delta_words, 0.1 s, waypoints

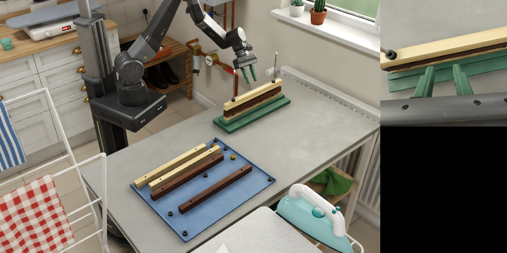R 260 997 1681, 30 78 -55, -88 1 -48, 31. Base. Camera 1146, -2 60 80, 100 4 0

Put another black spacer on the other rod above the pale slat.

R left 125 down 21 near 84 tipaway 8 cw 18 tipleft 3 B500500500
